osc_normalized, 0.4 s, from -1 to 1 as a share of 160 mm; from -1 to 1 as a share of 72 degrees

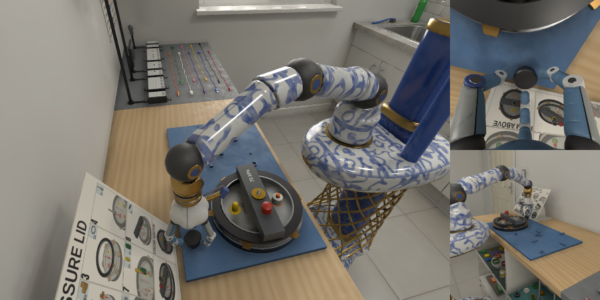R 653 230 57, 0 1 -100, 24 97 1, 50, tips 0 -33 147, 28 17 147, -29 17 147. Base. Camera 674 587 639, -20 -74 -64, -97 25 3

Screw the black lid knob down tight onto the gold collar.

[0.001, 0.003, -0.053, 0.000, 0.000, 0.000, 0.30, 0.000, 0.000, 0.000, 0.000, 0.000, 0.000, 0.000, 0.000, 0.000, 0.000, 0.000, 0.000]
